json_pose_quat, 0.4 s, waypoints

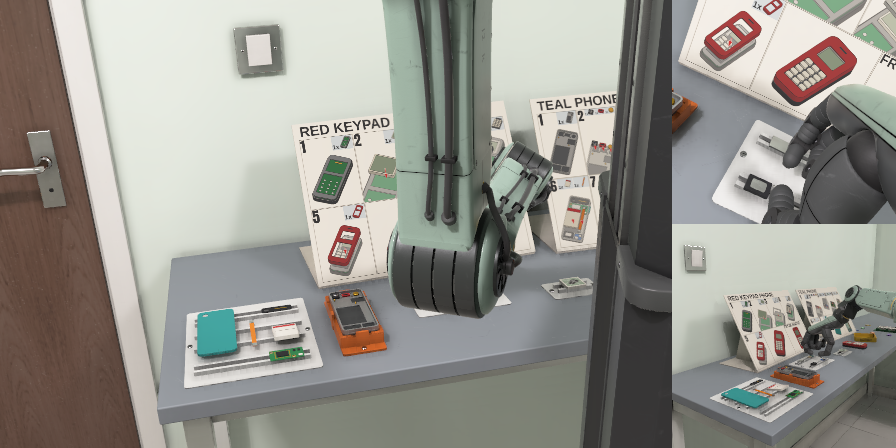R 130 -442 836, 19 9 -98, 41 -91 0, 10, tips 22 36 129, 24 77 131, 8 53 89, -13 48 79. Base. Camera 8 562 1350, 27 -89 -37, -96 -26 -6
{"arm": {"position": [0.130, -0.442, 0.836], "rotation": [0.024, -0.972, -0.210, -0.103], "gripper": 0.010, "thumb": [0.022, 0.036, 0.129], "index": [0.024, 0.077, 0.131], "middle": [0.008, 0.053, 0.089], "ring": [-0.013, 0.048, 0.079]}, "base": [0.000, 0.000, 0.000]}

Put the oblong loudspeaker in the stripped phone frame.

{"arm": {"position": [0.140, -0.437, 0.828], "rotation": [0.023, -0.973, -0.206, -0.102]}, "base": [0.001, 0.000, 0.001]}
